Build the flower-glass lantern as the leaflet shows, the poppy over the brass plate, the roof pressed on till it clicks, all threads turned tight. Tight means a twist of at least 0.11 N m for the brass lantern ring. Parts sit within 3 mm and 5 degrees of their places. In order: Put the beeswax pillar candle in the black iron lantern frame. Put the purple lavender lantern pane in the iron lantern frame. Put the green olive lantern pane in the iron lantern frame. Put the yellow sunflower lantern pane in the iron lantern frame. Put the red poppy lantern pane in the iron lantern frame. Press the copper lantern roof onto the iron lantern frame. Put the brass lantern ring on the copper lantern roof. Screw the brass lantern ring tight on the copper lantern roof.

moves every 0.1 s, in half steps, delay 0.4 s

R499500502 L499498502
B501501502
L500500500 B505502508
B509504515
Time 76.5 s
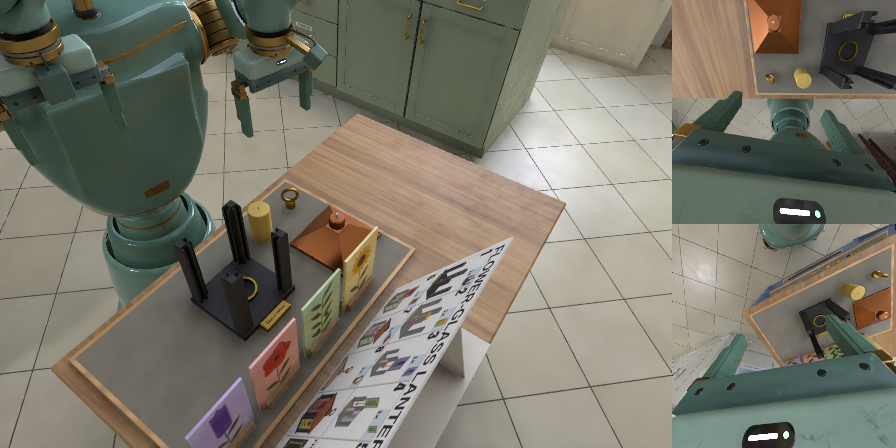C549 R410605376500600500575500567110e346569351 L474620415500600500424500435110e500577481

B513506522
B517508528
R502498501 B519510532
B520510534
B521510535
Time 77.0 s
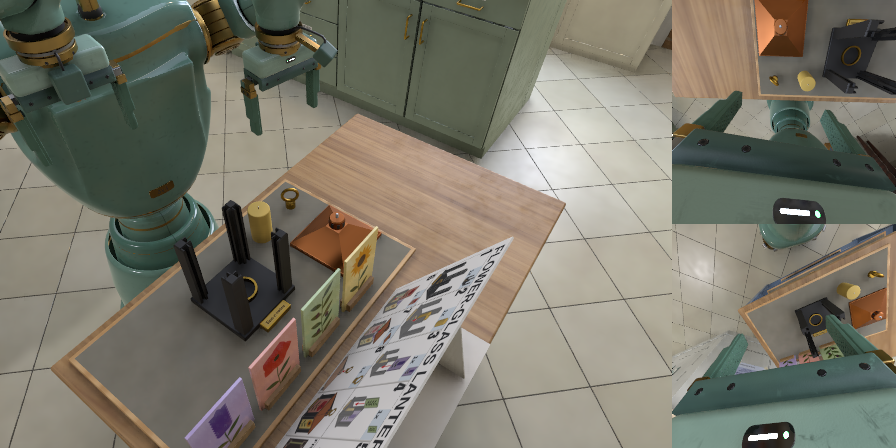C549 R418605377500600500572500570110e355569349 L480620418500600500427500431110e504577485

B520510534
B518509531
B516508526
B512506520
B508504513
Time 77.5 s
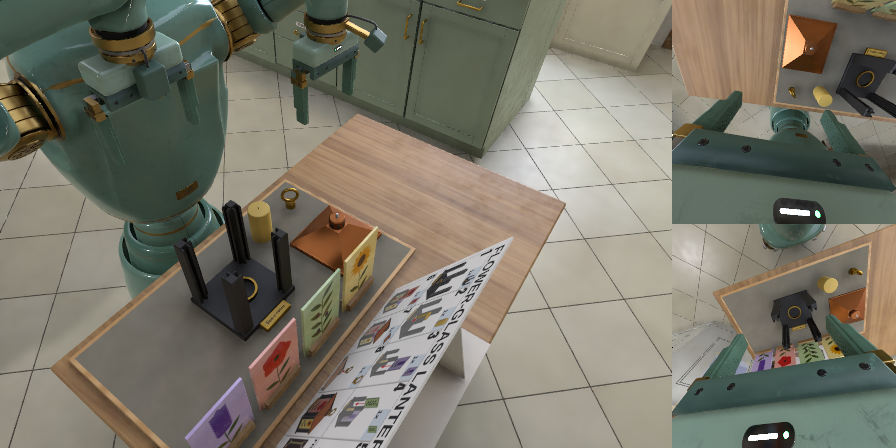C549 R442605379500600500562500579110e382569343 L498620428500600500437500423110e512577497

hold
hold
hold
hold
hold
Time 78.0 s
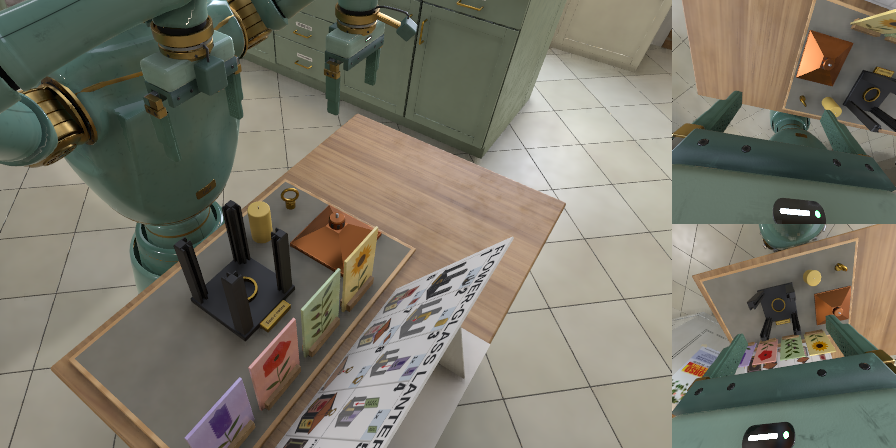C549 R454605382500600500557500582110e397569342 L507620434500600500442500419110e516577504

hold
hold
R507520522500500500460 L517498528
R519546546500502500460 L539498556e487490561
R527572563500502500471 L556500578e470474582
R529590566 L560498585e464476584
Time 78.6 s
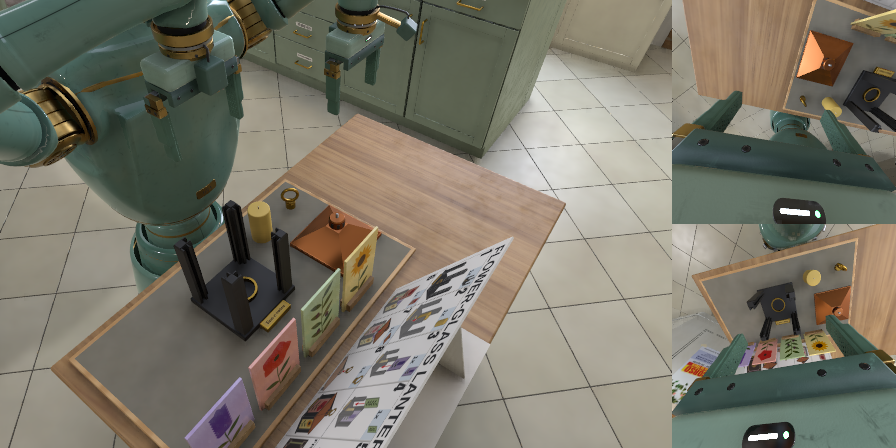C549 R454605382500600500557500582110e396569342 L506620434500600500442500419110e516577504

R524602560500502500500 L556498581e470488575
R522610551 L550498570e477500559
R517614540 L538498554e485504540
R512616529 L524498537e493506523
R508604519 L511496517e499504511
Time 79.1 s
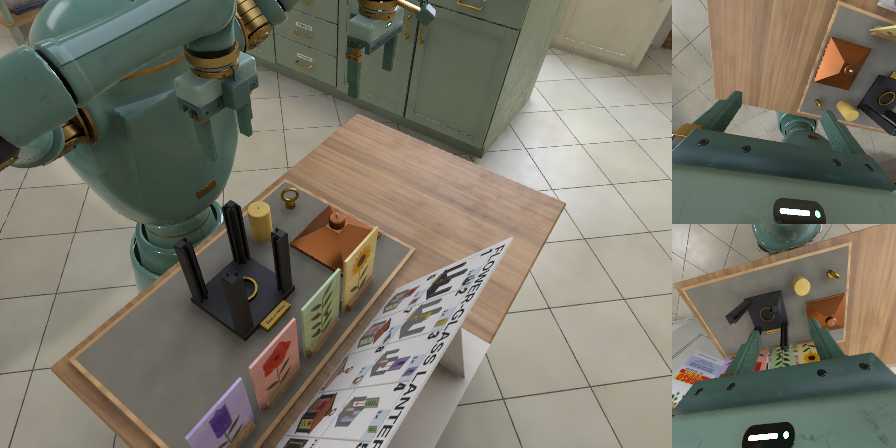C549 R459623395500600500558500582066e413577343 L518620452499600499442499419110e510574524

R503588510 L502498506
R501564504
R501542502
R500520500
hold
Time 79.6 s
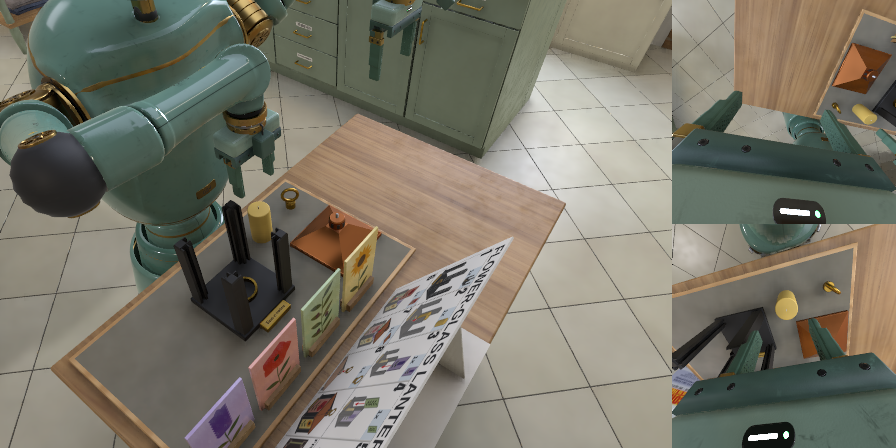C549 R463653404499600500558500581066e426592343 L526620462499600499442499419110e508575531

hold
hold
R500500500
hold
hold
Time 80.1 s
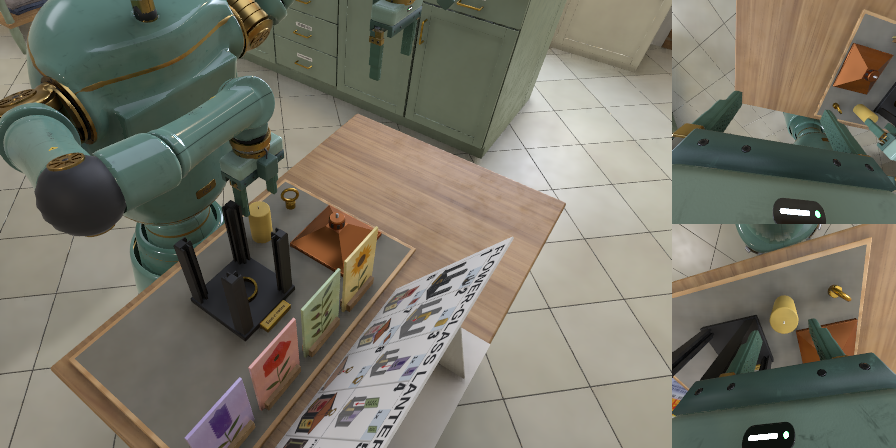C549 R463661405500600500558500581066e427596343 L526620462499600500442499419110e508575531

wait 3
Le492490499
L498498501
hold
R498498501
L500498500
R498502501
R497518502499502498500
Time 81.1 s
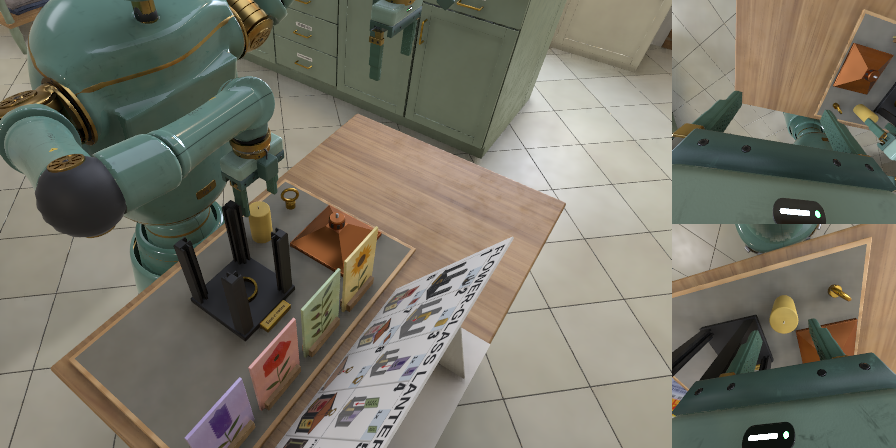C549 R463661405500600500558500581066e427596343 L526620462499600500442499419110e507574531

R498536504
R498544504
R498544501498500501500
R500536500
R499524498
R497512500
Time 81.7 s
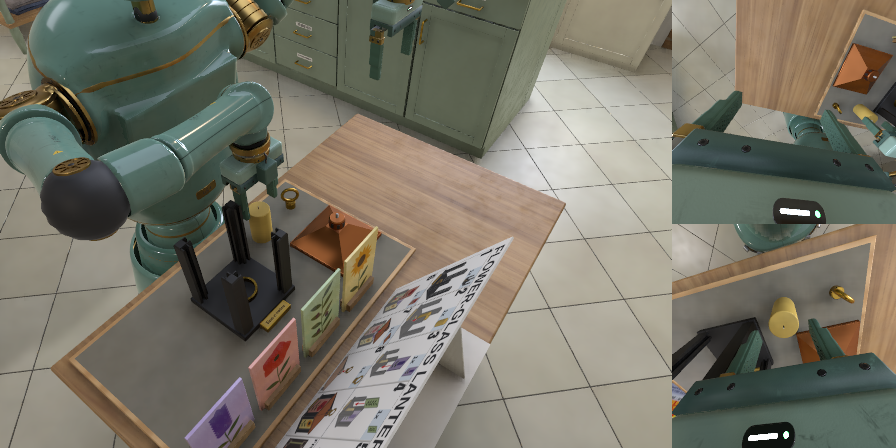C549 R463666405500600500559500581066e428600343 L526619462499600500442499419110e507574531

hold
hold
hold
R500498500
hold
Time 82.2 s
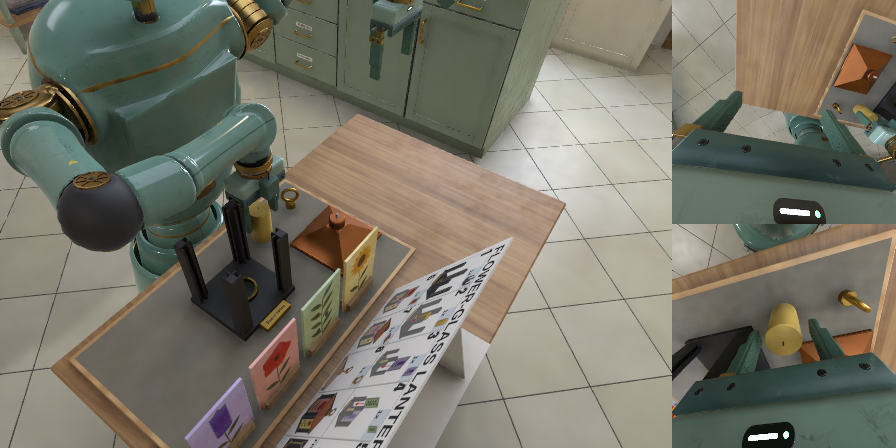C549 R463673405500600499559501581066e430603343 L526619462499600500442499419110e507574531

R500498500
hold
R500498500
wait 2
R498498501500500500460
R498498501500500500460
R498500501499500498460
R500500500499500498490
R500496500500500500490
R500472500500500500490
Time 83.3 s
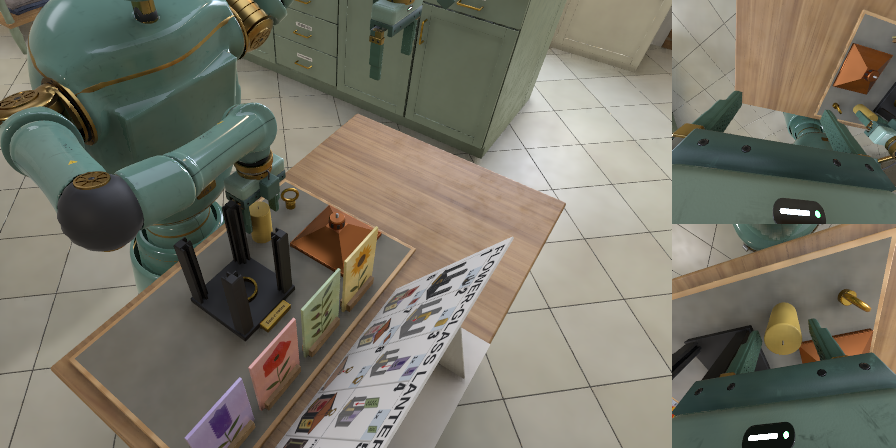C549 R463673405500600499559501581043e430603343 L526619462499600500442499419110e507574531

R498440501
R497410500500502500500
R496392495501510502500
R496388485501524502500
R495388474500538500500
